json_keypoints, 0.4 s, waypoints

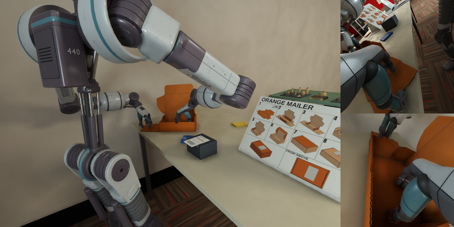R 629 -38 22, 2 1 -100, 18 98 1, 77, tips 21 8 153, 30 104 154, 6 105 154. L 521 229 11, -3 -12 -99, 19 97 -12, 36, tips 24 -18 140, 24 -96 140, 8 -55 93. Base. Camera -433 -581 481, 82 50 -29, 50 -86 -9
{"right": {"points": [626.7, -39.2, 142.2, 620.4, -86.0, 21.8, 637.4, 9.1, 22.7], "thumb": [21.3, 7.6, 152.5], "index": [29.8, 104.0, 154.2], "middle": [5.9, 105.2, 154.1]}, "left": {"points": [524.7, 243.4, 130.5, 526.1, 256.5, 7.9, 515.3, 201.6, 14.9], "thumb": [24.3, -18.5, 139.7], "index": [23.5, -95.8, 140.2], "middle": [8.3, -54.6, 92.5]}, "base": [0.0, 0.0, 0.000]}

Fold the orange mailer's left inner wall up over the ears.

{"right": {"points": [625.2, -40.9, 121.1, 619.0, -87.1, 1.0, 635.3, 5.3, 1.3], "thumb": [21.1, 11.7, 152.9], "index": [29.9, 105.0, 154.7], "middle": [5.9, 105.3, 154.9]}, "left": {"points": [530.1, 241.2, 134.8, 530.5, 251.6, 12.4, 520.2, 199.8, 19.5], "thumb": [21.0, -22.0, 139.1], "index": [22.8, -96.0, 140.4], "middle": [8.3, -54.5, 93.3]}, "base": [0.0, -0.1, 0.000]}
